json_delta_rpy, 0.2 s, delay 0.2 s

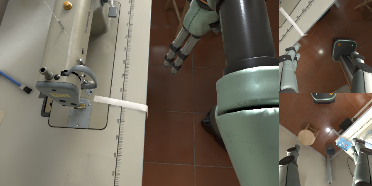R 622 3 1143, 0 0 -100, 0 100 0, 126, tips 0 -75 146, 12 74 147, -12 74 147. L 355 374 970, 0 0 -100, 0 -100 0, 126, tips 0 75 145, 12 -74 147, -12 -74 147. Camera 229 630 1401, 28 -19 -94, -66 -75 -4

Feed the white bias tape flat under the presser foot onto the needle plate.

{"right": {"position": {"x": 0.5, "y": 0.3, "z": -8.7}}, "left": {"position": {"x": 0.2, "y": 0.0, "z": -8.8}}}
